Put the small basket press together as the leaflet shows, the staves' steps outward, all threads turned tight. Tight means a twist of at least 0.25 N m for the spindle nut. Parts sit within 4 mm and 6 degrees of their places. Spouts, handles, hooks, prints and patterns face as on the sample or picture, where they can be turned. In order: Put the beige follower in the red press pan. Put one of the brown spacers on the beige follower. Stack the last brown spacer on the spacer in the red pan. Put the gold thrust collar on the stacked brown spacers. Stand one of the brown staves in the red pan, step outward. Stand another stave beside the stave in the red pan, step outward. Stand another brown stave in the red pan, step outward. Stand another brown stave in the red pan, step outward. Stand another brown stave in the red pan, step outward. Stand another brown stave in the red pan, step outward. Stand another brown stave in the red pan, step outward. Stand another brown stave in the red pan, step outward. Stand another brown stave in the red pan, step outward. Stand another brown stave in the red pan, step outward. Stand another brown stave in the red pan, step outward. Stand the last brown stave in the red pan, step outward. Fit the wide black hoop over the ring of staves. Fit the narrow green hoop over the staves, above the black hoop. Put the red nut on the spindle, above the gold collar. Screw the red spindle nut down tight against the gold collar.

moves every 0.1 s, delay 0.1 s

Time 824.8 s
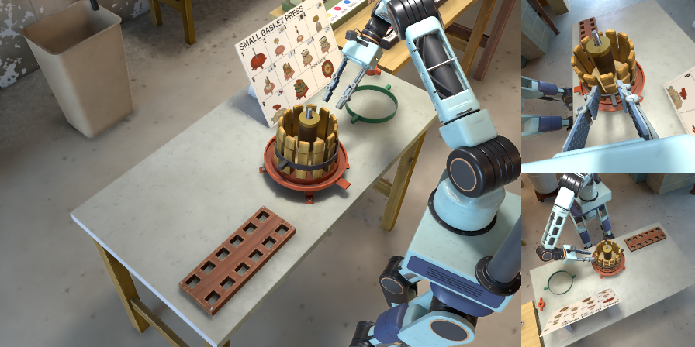C549 R552737530450566444425499566036e582647493

hold
hold
B500499500
B501496500
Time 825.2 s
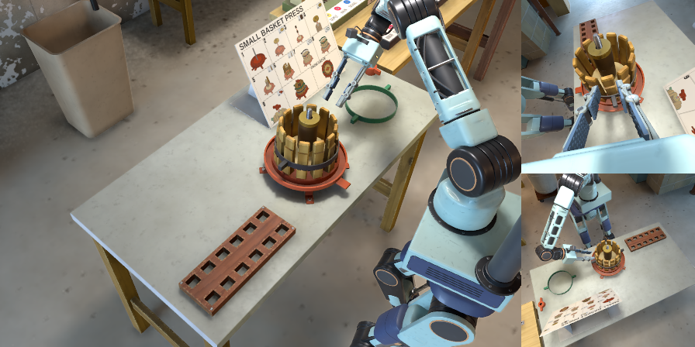C549 R552737530450566444424499565036e582647493

B503490500
B504484500
B505478500
B506474500
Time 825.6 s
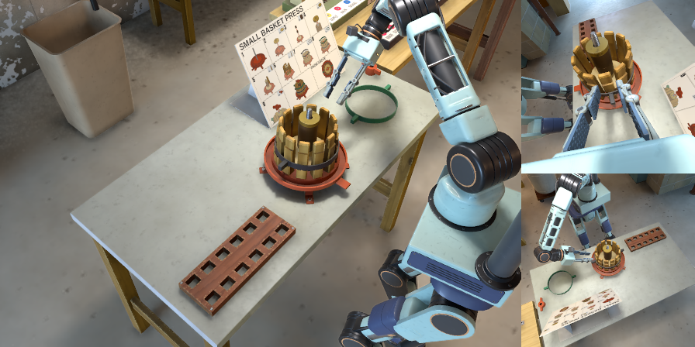C549 R553737535450566444424499565036e584647500

B507470500
B507467500
B507465500
B508465500
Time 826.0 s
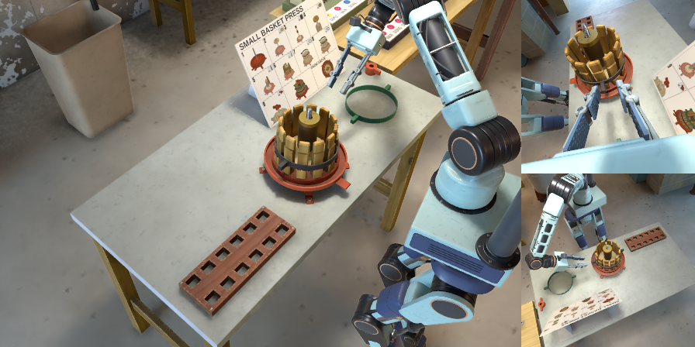C549 R557737548450566444424499565036e588647513

B508466500
B508468500
B507470500
B506474500
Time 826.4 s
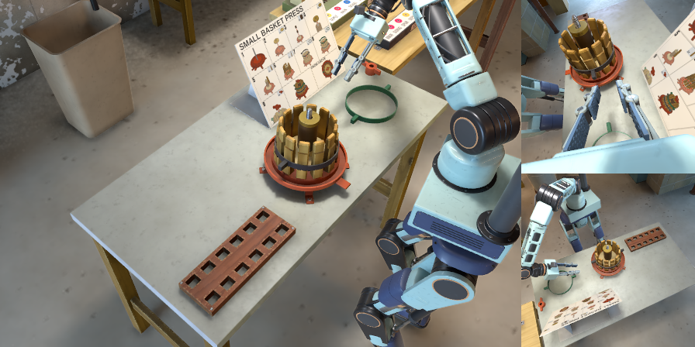C549 R561737563450566444424499565036e592647527

B505478500
B503484500
B502490500
B501496500
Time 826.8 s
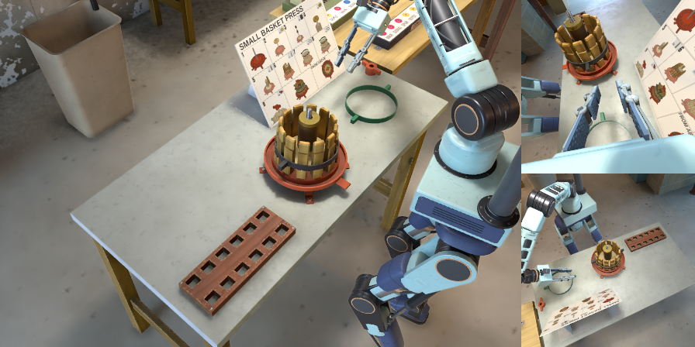C549 R564737571450566443424499565036e594647535

hold
hold
hold
hold
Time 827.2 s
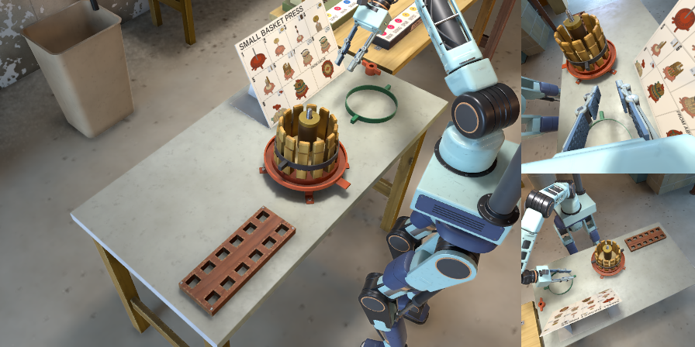C549 R564737571450566444424499565036e594647535

R507506504502500498500
R515513509504500496500
R528524517508500493500
R538533524512499490500
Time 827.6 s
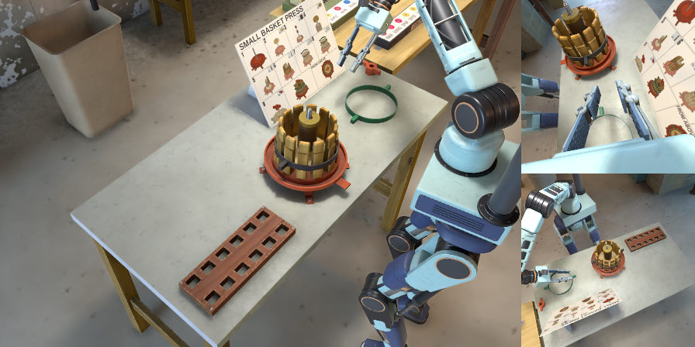C549 R569741574453570447424499565036e595649536

R544537528514499488500
R546539529514500487500e499512506
R548540530514500487500e497515506
R547540530515499487500
